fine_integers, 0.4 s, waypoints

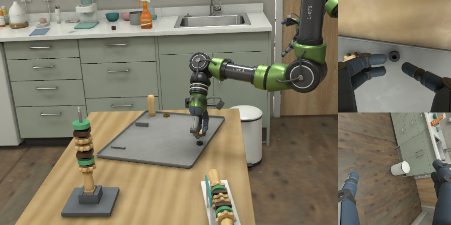R 496 -231 240, 83 -12 -54, 38 -58 72, 126, tips 0 -75 146, 12 74 147, -12 74 147. L 376 391 33, 0 0 -100, -52 85 0, 24, tips 0 20 129, 12 -21 130, -12 -21 130. Base. Camera -695 1393 675, 72 -59 -35, -65 -76 -6
49594,-23078,24031,21407,10172,10835,12610,0,-7488,14557,1152,7370,14671,-1152,7370,14671,37564,39138,3330,-8475,30219,11,2351,0,1979,12886,1151,-2079,13017,-1152,-2084,13026,0,0,0

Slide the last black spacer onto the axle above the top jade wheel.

49594,-23079,24032,21413,10169,10840,12610,0,-7483,14560,1152,7361,14675,-1151,7361,14675,37525,39135,2888,-8486,30220,16,2406,0,2079,12886,1151,-1979,13017,-1152,-1984,13026,4,-7,-5
